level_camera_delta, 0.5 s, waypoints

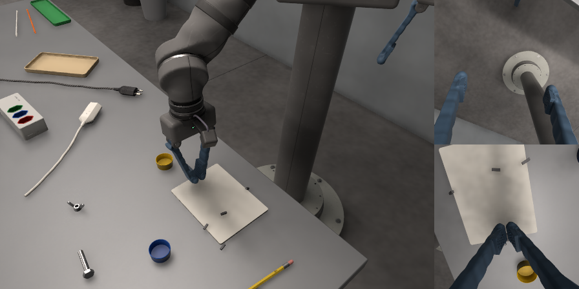R -46 559 505, 6 99 -8, -81 0 -59, 1. L 390 349 593, 0 100 0, -85 0 53, 124. Camera 596, 0 68 73, 100 0 0

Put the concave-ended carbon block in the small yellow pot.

R436494558500434500499 L500500500
